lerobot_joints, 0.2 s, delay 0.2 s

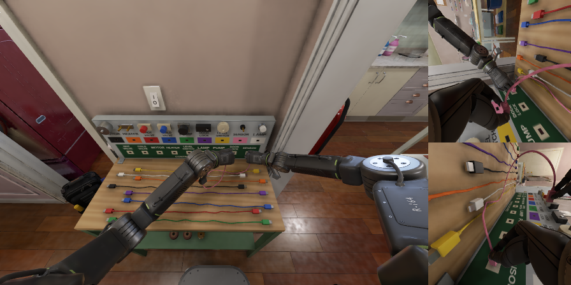R joints 76 43 -119 78 56 10 -36, 614 -190 865, 76 -1 -65, 1 100 0, 0, tips 17 30 105, 15 44 106, 6 37 57, -8 35 51, -18 34 46. L joints 28 12 -44 105 23 -56 -56, 532 -51 970, 77 -1 -64, 1 100 0, 6, tips 13 -26 104, 13 -52 105, 6 -38 53, -9 -36 47, -18 -35 43. Torso joints 789. Base. Head 0 45. Camera 125 -1 1463, 71 0 -70, 0 -100 0
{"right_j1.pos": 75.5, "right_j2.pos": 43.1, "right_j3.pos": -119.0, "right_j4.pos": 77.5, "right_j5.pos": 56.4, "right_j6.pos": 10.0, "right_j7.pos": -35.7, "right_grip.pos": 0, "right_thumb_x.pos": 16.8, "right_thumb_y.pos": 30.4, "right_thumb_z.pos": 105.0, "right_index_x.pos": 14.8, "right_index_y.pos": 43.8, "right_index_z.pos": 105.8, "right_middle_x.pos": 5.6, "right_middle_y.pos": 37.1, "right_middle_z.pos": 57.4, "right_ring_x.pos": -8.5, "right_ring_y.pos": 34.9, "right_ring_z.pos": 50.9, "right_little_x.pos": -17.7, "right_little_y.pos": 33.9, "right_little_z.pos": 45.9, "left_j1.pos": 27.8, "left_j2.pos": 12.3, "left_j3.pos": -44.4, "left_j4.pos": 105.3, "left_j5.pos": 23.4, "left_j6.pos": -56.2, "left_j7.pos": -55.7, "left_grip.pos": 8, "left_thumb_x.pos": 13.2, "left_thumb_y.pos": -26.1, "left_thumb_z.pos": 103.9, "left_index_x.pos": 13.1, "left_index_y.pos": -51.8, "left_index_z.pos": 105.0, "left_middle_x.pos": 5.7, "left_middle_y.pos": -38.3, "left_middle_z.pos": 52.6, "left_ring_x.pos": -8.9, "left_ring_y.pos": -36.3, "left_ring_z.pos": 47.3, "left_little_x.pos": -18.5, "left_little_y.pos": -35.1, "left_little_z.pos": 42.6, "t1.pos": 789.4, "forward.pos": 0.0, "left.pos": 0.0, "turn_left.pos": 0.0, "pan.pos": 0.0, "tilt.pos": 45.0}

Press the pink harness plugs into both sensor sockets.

{"right_j1.pos": 76.4, "right_j2.pos": 40.1, "right_j3.pos": -121.6, "right_j4.pos": 73.2, "right_j5.pos": 56.1, "right_j6.pos": 12.5, "right_j7.pos": -33.0, "right_grip.pos": 0, "right_thumb_x.pos": 15.3, "right_thumb_y.pos": 55.6, "right_thumb_z.pos": 94.1, "right_index_x.pos": 18.6, "right_index_y.pos": 19.8, "right_index_z.pos": 93.8, "right_middle_x.pos": 5.6, "right_middle_y.pos": 37.1, "right_middle_z.pos": 55.4, "right_ring_x.pos": -8.6, "right_ring_y.pos": 35.2, "right_ring_z.pos": 49.8, "right_little_x.pos": -17.3, "right_little_y.pos": 33.9, "right_little_z.pos": 45.7, "left_j1.pos": 28.1, "left_j2.pos": 12.2, "left_j3.pos": -44.4, "left_j4.pos": 104.5, "left_j5.pos": 23.8, "left_j6.pos": -55.9, "left_j7.pos": -55.9, "left_grip.pos": 0, "left_thumb_x.pos": 14.6, "left_thumb_y.pos": -37.1, "left_thumb_z.pos": 100.9, "left_index_x.pos": 14.9, "left_index_y.pos": -40.6, "left_index_z.pos": 101.2, "left_middle_x.pos": 5.6, "left_middle_y.pos": -38.3, "left_middle_z.pos": 52.5, "left_ring_x.pos": -9.1, "left_ring_y.pos": -36.5, "left_ring_z.pos": 47.2, "left_little_x.pos": -18.2, "left_little_y.pos": -35.1, "left_little_z.pos": 42.6, "t1.pos": 789.0, "forward.pos": 0.3, "left.pos": 0.0, "turn_left.pos": 0.0, "pan.pos": 0.1, "tilt.pos": 45.1}
